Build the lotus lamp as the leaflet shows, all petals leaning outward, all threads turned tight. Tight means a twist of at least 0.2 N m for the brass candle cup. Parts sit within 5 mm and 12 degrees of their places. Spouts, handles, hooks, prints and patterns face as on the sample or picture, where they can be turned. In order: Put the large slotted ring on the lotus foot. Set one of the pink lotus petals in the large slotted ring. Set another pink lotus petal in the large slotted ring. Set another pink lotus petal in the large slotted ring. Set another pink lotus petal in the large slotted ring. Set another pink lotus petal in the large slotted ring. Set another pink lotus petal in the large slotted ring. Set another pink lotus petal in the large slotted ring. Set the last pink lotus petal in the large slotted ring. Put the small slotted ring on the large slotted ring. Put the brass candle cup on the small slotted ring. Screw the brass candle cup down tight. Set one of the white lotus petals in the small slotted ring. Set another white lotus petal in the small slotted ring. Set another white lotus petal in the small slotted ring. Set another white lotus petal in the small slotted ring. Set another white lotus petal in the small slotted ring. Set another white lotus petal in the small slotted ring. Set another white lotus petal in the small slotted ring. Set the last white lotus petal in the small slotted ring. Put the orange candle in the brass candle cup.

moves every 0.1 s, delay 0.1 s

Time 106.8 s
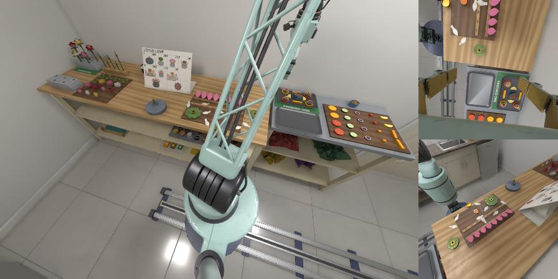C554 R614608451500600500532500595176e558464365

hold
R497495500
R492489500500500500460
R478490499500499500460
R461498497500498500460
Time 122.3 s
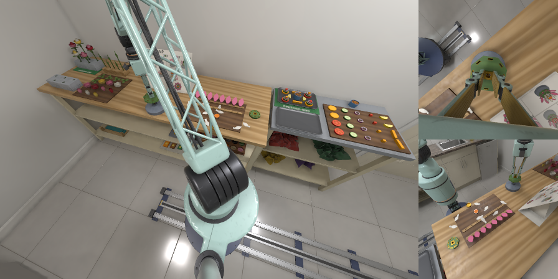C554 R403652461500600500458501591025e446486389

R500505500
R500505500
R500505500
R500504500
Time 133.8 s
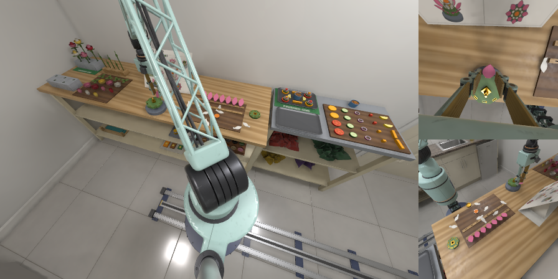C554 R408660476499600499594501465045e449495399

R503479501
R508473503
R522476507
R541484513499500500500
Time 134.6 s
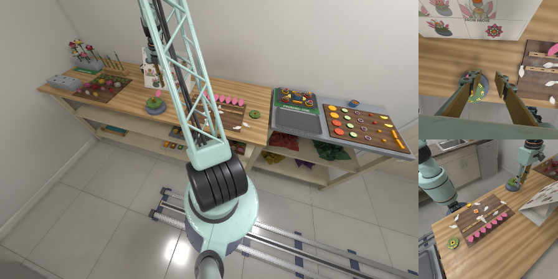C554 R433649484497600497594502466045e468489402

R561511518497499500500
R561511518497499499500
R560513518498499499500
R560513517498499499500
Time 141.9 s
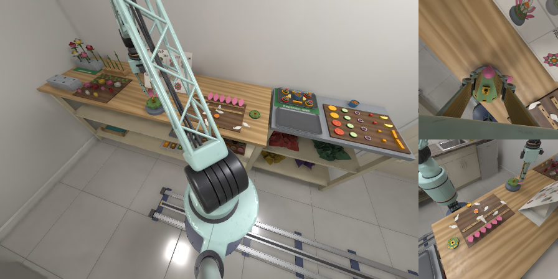C554 R396659475498600499590503543038e443498399

R500504500
hold
hold
hold
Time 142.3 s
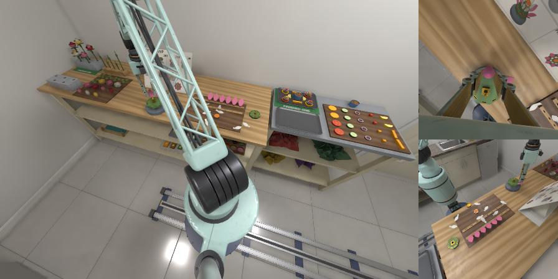C554 R396660475498600499590503543038e443499399

hold
R500500500500500500510
R500500500500500500507
hold
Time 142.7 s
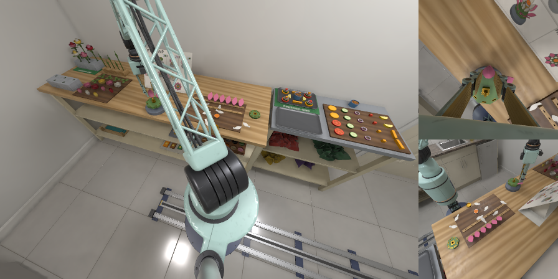C554 R396660475497600499590503543039e443498399

hold
hold
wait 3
R500496500
R500487500
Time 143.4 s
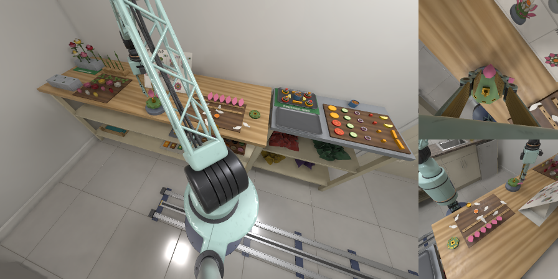C554 R396660475498600499590503543045e443498399

R504478501
R512472503
R528475506499502500500
R547484510498505500500
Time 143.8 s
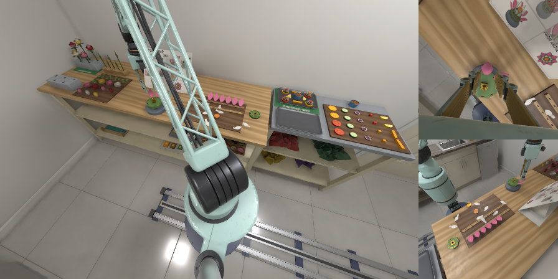C554 R404649477497600499591503541045e448492396

R561496514498509500500
R566503515497513499500
R567505514497515499500
R566508515497515498500
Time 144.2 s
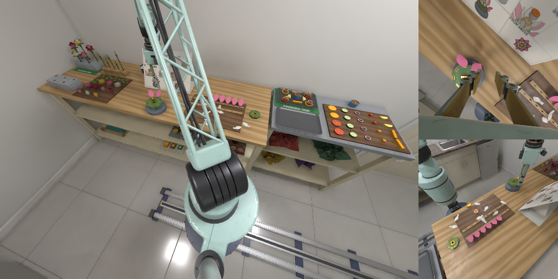C554 R428649482496600496597504526045e464489400

R566508514497515498500
R565510514497515498500
R566510514498515497500
R566511513498516497500
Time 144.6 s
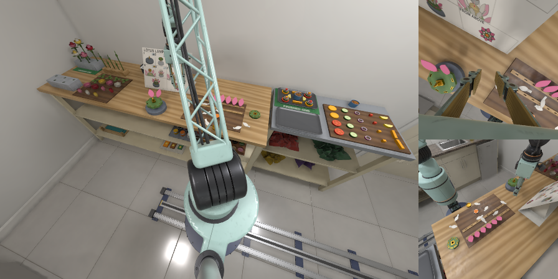C554 R456653488496600493600504503045e480491407

R565510512498515498500
R566511513498515498500
R566513512497515497500
R565514510498514497500
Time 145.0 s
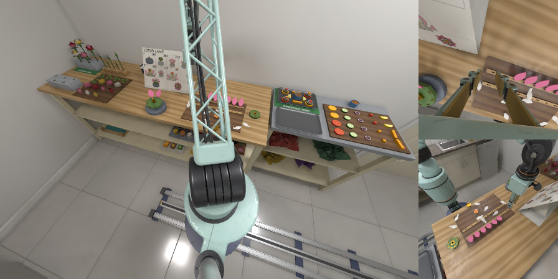C554 R484658492495599489598503481045e496495414

R561516506498511498500
R555516501499508498500
R540517496500504498500
R520514489
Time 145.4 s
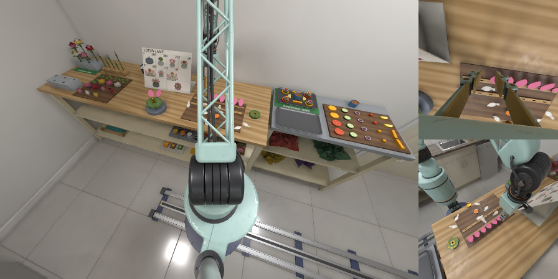C554 R506665493494599487595501468045e510500417

R505509489
R499504495
R499500498
hold
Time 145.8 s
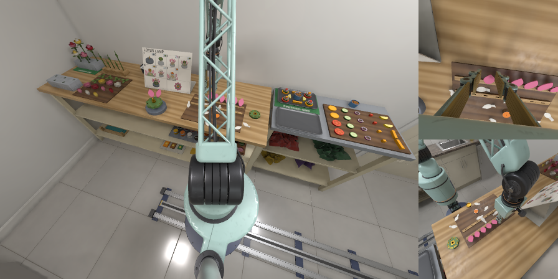C554 R508667490496599488595500469045e510499417

hold
hold
hold
hold
R498503495
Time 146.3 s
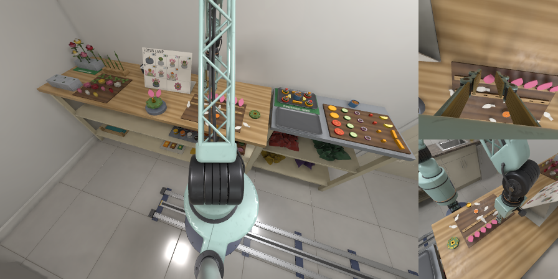C554 R508667490496599488595500469045e510499417

R497507489
R496509485501500500500
R496509485
R496508486500499500500
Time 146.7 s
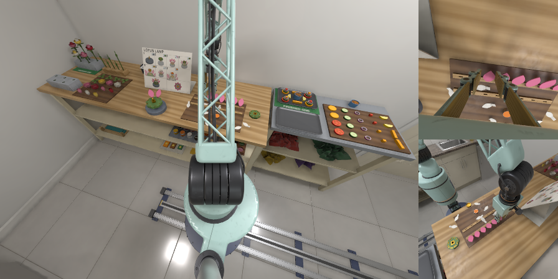C554 R506670485496599489595500469045e509498416

R497507491
R499502495
R500501498500500500460
R501500500500500500460
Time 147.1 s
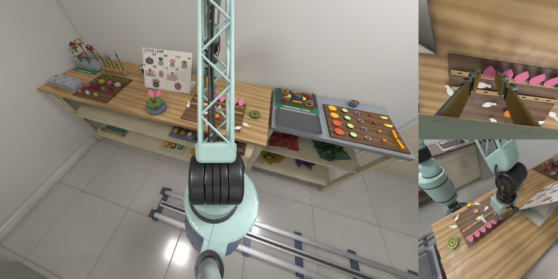C554 R506672482497599489595500470045e508497415

R501500500500500500460
R501500500500500500461
hold
hold
